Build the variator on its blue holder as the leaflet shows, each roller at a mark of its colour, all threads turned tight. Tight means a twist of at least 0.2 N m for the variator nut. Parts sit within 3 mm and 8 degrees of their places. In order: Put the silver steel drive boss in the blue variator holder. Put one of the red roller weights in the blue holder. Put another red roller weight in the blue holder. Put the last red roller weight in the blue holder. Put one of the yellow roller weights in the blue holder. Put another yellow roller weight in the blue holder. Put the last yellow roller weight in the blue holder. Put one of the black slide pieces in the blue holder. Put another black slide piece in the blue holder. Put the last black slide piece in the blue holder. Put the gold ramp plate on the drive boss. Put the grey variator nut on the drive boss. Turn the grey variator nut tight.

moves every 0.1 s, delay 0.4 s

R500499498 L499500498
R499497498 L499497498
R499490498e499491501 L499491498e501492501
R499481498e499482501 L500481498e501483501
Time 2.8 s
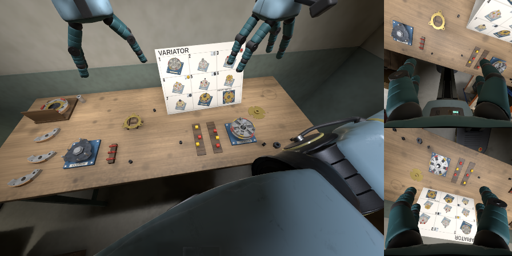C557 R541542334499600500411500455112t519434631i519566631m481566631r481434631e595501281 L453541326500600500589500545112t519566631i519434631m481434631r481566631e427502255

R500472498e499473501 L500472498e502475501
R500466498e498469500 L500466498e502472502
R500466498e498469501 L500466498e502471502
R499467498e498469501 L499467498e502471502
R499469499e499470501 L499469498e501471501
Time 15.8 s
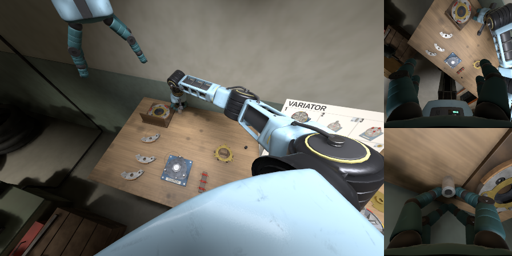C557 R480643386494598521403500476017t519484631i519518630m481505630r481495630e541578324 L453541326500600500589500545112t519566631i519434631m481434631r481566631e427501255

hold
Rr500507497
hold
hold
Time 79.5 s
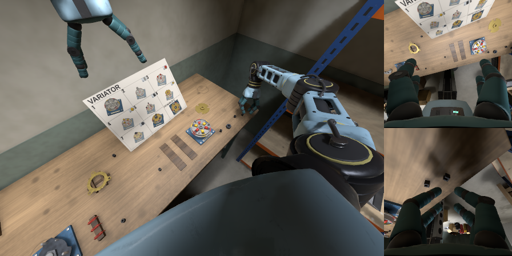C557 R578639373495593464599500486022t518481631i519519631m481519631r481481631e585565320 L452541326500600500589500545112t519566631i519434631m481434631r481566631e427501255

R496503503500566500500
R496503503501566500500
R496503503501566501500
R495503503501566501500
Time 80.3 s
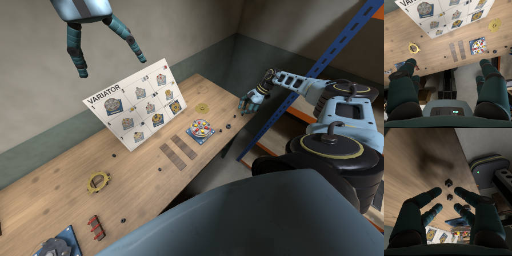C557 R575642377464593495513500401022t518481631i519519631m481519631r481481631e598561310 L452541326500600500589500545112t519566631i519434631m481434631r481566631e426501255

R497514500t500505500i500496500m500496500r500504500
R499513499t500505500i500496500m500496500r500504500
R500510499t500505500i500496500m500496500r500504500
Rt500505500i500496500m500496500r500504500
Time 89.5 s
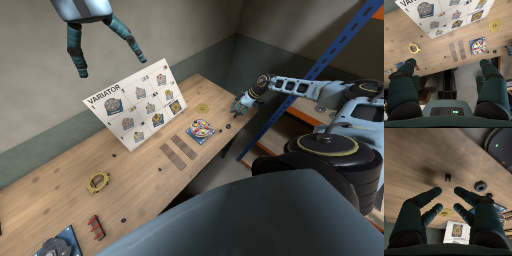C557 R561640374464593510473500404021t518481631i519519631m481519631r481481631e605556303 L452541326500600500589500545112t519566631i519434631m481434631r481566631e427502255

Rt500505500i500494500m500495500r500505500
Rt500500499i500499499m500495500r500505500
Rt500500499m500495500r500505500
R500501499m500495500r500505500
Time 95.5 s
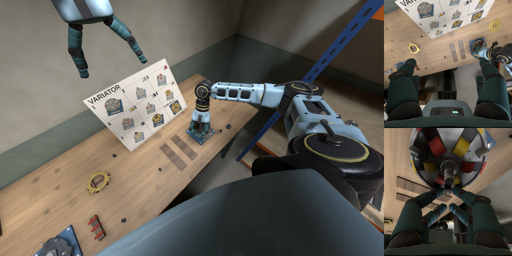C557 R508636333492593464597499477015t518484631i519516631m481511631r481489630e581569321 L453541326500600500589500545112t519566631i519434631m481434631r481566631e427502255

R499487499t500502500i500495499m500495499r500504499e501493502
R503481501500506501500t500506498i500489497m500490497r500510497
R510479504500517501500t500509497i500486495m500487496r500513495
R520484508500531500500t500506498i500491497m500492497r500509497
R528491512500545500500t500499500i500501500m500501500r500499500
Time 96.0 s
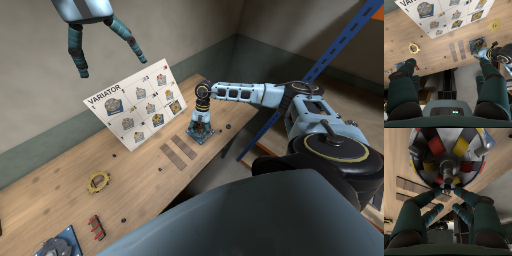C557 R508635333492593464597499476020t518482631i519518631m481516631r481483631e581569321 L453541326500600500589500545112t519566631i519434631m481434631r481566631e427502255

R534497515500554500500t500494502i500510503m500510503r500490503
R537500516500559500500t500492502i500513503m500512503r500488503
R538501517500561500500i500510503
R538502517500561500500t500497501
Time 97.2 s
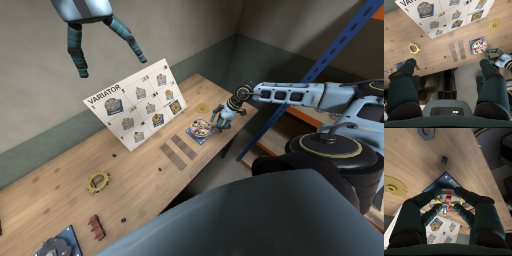C557 R531632346463593501497500400022t518481631i519519631m481519631r481481631e607553300 L452541326500600500589500545112t519566631i519434631m481434631r481566631e427502255

hold
hold
hold
hold
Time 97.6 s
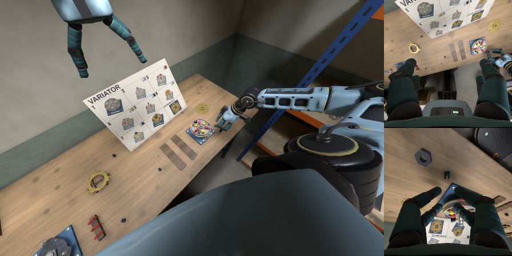C557 R536637348465593511469500405022t518481631i519519631m481519631r481481631e609552298 L452541326500600500589500545112t519566631i519434631m481434631r481566631e427502255

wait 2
R499511499501501500500
R499522500t500505500i500495500m500495500r500505500
R499527500
R499525500t500505500r500505500
R499518499t500505500i500495500m500495500r500505500
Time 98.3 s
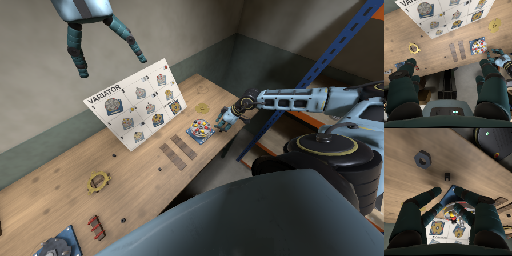C557 R536638348465593511469500405022t518481631i519519631m481519631r481481631e608552299 L452541326500600500589500545112t519566631i519434631m481434631r481566631e427502255

R499511499t500505500i500495500m500495500r500505500
R499505499t500505500i500495500r500505500
Rt500500499i500501500m500495500r500505500
Rt500500499i500500499m500495500r500505500
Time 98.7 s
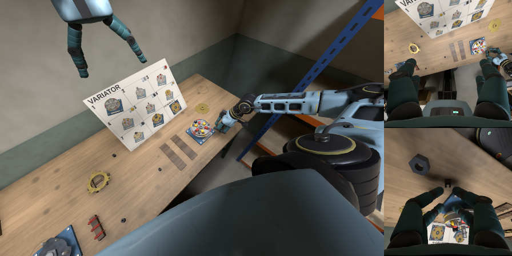C557 R536645349465593512468500405013t518485631i519515631m481515631r481485631e607555301 L452541326500600500589500545112t519566631i519434631m481434631r481566631e427502255

Rm500495500r500505500
R500500499i500498499m500499500r500501500
Rt500504499i500493498m500496498r500505498
R500499498t500507497i500488496m500491495r500509495
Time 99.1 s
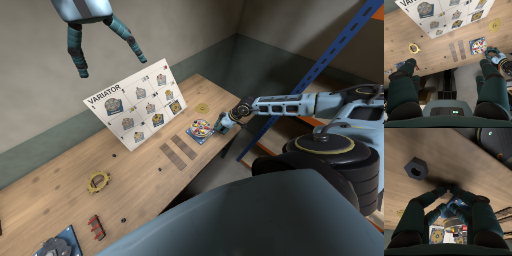C557 R536648349465593512468500405009t518488632i519513632m481510631r481491631e606556302 L452541326500600500589500545112t519566631i519434631m481434631r481566631e427502255

Rt500509497i500486495m500488494r500512494
Rr500511494
hold
Rt500508497
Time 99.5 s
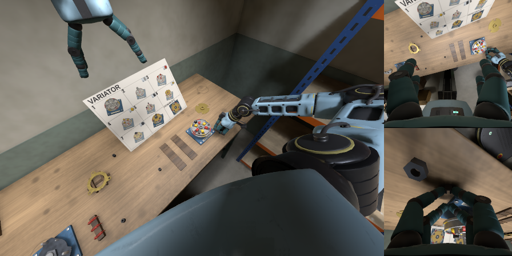C557 R536648349465593512468500405009t518488631i519513631m481507631r481493631e606556301 L452541326500600500589500545112t519566631i519434631m481434631r481566631e427502255

R499494499
R499488499500498500500
R498478499500488500500
R497469499500476500500
R496463500500461500500
R494461501499449500500
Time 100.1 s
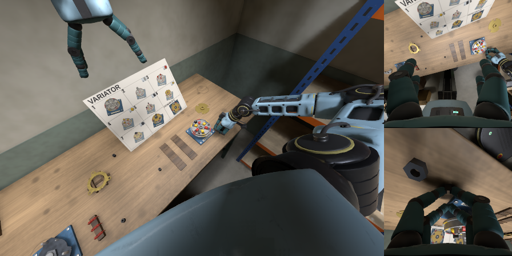C557 R536648348465593512468500405007t518489631i519512631m481506630r481495630e606556301 L452541326500600500589500545112t519566631i519434631m481434631r481566631e427502255

R492461501499441501500
R491464501499438501500
R491468501499437501500e478510526
R491474500500436501500e473512529
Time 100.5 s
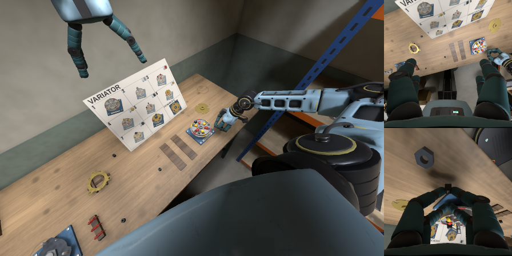C557 R536641349464593506487501401007t518489631i519512631m481506630r481495630e607554301 L452541326500600500589500545112t519566631i519434631m481434631r481566631e427502255

R491480501500436500500
R492485500500436500500
R491490500500436500500
R491493500499436500500
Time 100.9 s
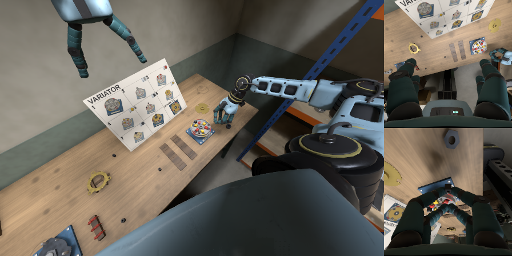C557 R534630349468593483547500412007t518489631i519512631m481506630r481495630e603557306 L452541326500600500589500545112t519566631i519434631m481434631r481566631e427502255

R491497499500437500500
R491498499500437500500
R491499498500437500500
R491499499500437500500
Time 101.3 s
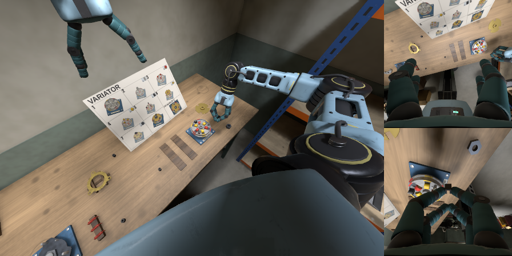C557 R531624349485593466592500461007t518489631i519512631m481506630r481495630e594560314 L452541326500600500589500545112t519566631i519434631m481434631r481566631e427501255

R491500498500437499500
R491501498500437499500e478498511
R491502498500437500500
R492503497500437500500
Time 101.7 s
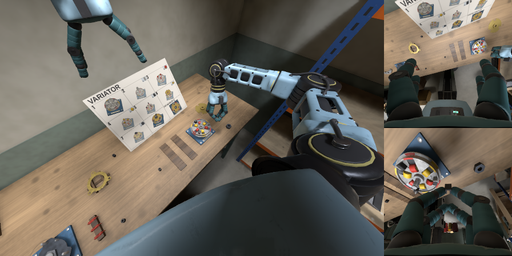C557 R529624349512593465594500534007t518489631i519512631m481506630r481495630e582563322 L453541326500600500589500545112t519566631i519434631m481434631r481566631e427501255

R492504497500437500500
R493505497500439500500
R494507498500447500500
R496510498499458500500
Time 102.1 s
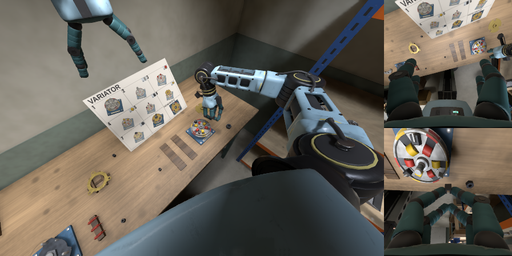C557 R528625349530593478559500580007t518489631i519512631m481506630r481495630e578563324 L453541326500600500589500545112t519566631i519434631m481434631r481566631e427501255

R497512498499473500500
R498512498
R499509498500494500500
hold
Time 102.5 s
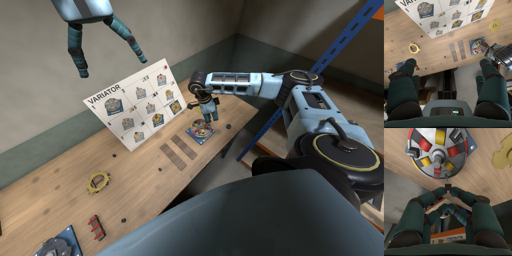C557 R525627349537593503493500600007t518489631i519512631m481506630r481495630e577563324 L453541326500600500589500545112t519566631i519434631m481434631r481566631e427502255

hold
hold
hold
hold
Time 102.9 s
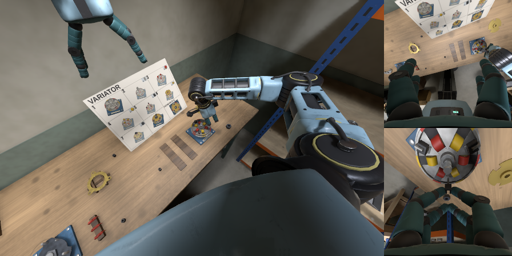C557 R525630349536593509475500597007t518489631i519512631m481506630r481495630e577564324 L453541326500600500589500545112t519566631i519434631m481434631r481566631e427502255

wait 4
R499500499
R499502499
R499503499
R499503499
R500503499
R500504498
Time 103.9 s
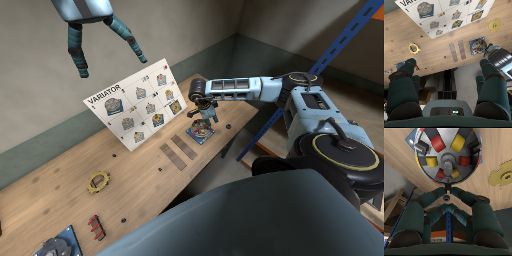C557 R525631349536593509475500597007t518489631i519512631m481506630r481495630e577564324 L453541326500600500589500545112t519566631i519434631m481434631r481566631e427502255

R501505498
R502506499
R503506499
R502506500t500504499i500494498m500495498r500505498
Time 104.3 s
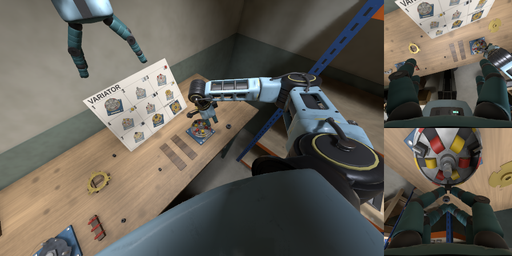C557 R525632349536593509475500597007t518489631i519512631m481506630r481495630e577564324 L453541326500600500589500545112t519566631i519434631m481434631r481566631e427502255

R501505499t500499500i500499500m500499500r500499500
R500504499t500498500i500502500m500502500r500498500
Rt500496500i500504500m500504500r500496500
Rt500495500i500506500m500509500r500492500
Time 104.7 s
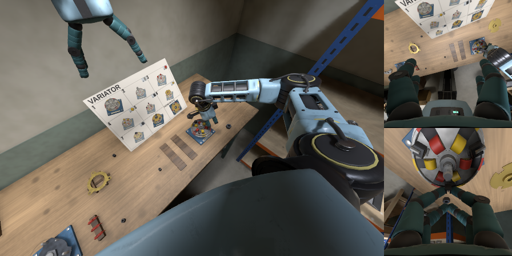C557 R525634349536593509475500597007t518489631i519512631m481506630r481495630e577565324 L453541326500600500589500545112t519566631i519434631m481434631r481566631e427502255

Rt500495500i500507500r500492500
hold
Ri500506500m500504500r500496500
Rt500498500
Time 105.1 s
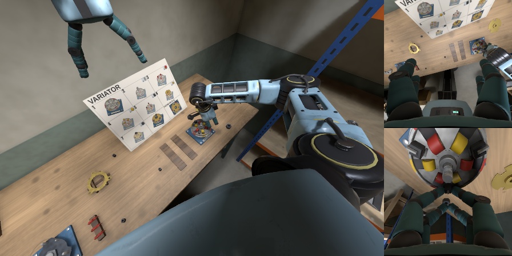C557 R526635350536593509475500597012t518486631i519514631m481509631r481491631e577565324 L453541326500600500589500545112t519566631i519434631m481434631r481566631e427502255

R500495499
R500487499t500501500i500499500m500498500r500502500
R499481505t500505499i500493499m500493498r500507498
R497479515t500508498i500487497m500488496r500512496
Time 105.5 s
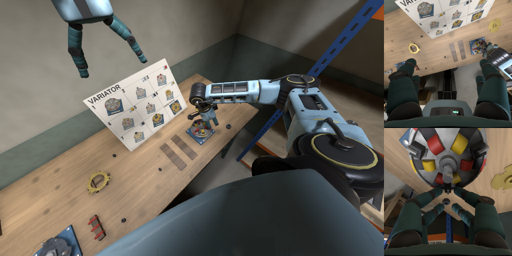C557 R526635350536593509475500597020t518483631i519519631m481516631r481484631e577565324 L453541326500600500589500545112t519566631i519434631m481434631r481566631e427502255

R495484530500500501500t500506498i500490497m500491497r500509497
R493492546t500500499i500497500m500499500r500501500
R492499559500500502500t500494502i500506502m500509503r500491503
R491502566500500502500t500493502i500508503m500511503r500489503
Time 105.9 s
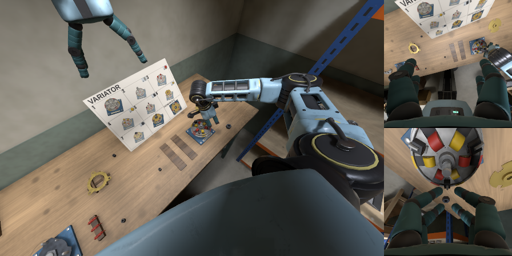C557 R525632350536593509475500597017t518485630i519517630m481513630r481487630e577564324 L453541326500600500589500545112t519566631i519434631m481434631r481566631e427502255

R491504568500500503500
R491507566
R493512557501499502500
R495517544502499502500
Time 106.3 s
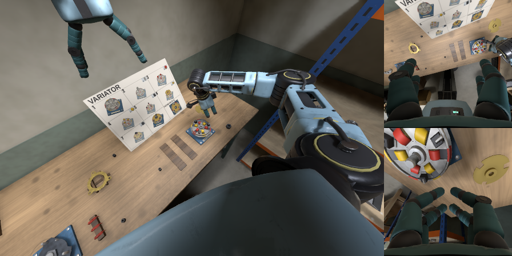C557 R524630364535593508476501597012t518485630i519514630m481512630r481488630e573563326 L453541326500600500589500545112t519566631i519434631m481434631r481566631e427502255

R497518529
R498517515
R499513506
hold
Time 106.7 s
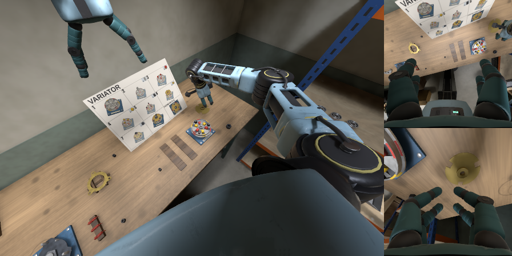C557 R521632384533594507476502597020t518482631i519518631m481518631r481482631e560564329 L453541326500600500589500545112t519566631i519434631m481434631r481566631e427501255

hold
hold
R500500498500500500500
R500499498
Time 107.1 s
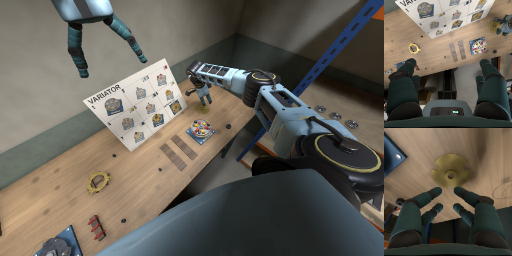C557 R521637390532595508476500597020t518482631i519518631m481518631r481482631e553566329 L453541326500600500589500545112t519566631i519434631m481434631r481566631e427501255

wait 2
R499511501
R499522504
R499526503
R499522502t500504500i500495500m500495500r500505500
R499515500
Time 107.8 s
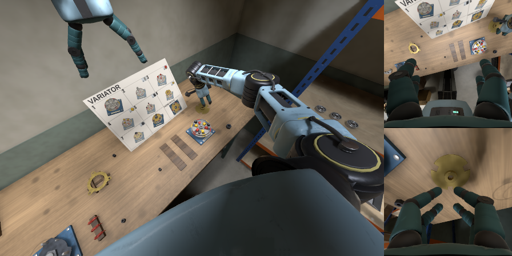C557 R520638390532595508475500597020t518482631i519518631m481518631r481482631e552567329 L453541326500600500589500545112t519566631i519434631m481434631r481566631e427501255

R500509499t500504500i500495500m500495500r500505500
Rt500504500i500495500m500495500r500505500
Rt500500501i500495500m500495500r500505500
R500502498i500495500m500495500r500505500
